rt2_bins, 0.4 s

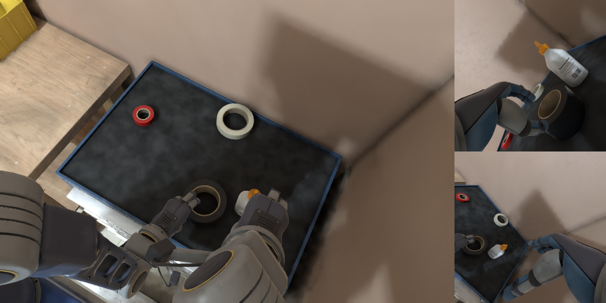R 518 -244 394, 0 0 -100, 100 0 0, 81, tips 13 -10 103, 18 89 104, 3 90 105, -11 90 102. L 564 -108 86, 50 -3 -87, -86 6 -50, 42, tips 13 -12 104, 20 -67 105, 5 -66 105, -8 -34 56. Camera 404 -229 850, 41 14 -90, 48 -88 8

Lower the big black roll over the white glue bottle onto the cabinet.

0 128 128 128 128 128 128 0 128 128 128 128 128 128 128 128 128 128 128 128 130 122 124 129 128 118 121 128 128 128 128 128 128 128 128 128 128 128 128
